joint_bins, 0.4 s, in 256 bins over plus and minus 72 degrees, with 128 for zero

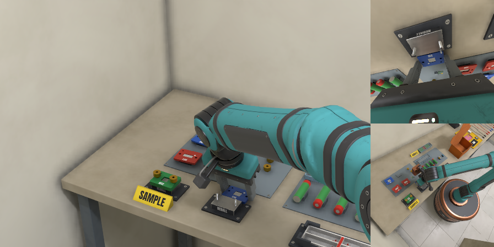R joints -7 -6 120 -19 55 63, 614 9 18, 23 -24 -94, 73 69 0, 57. Camera -350 348 806, 83 -20 -51, -25 -97 -4

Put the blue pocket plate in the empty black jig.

127 125 123 128 135 127 103
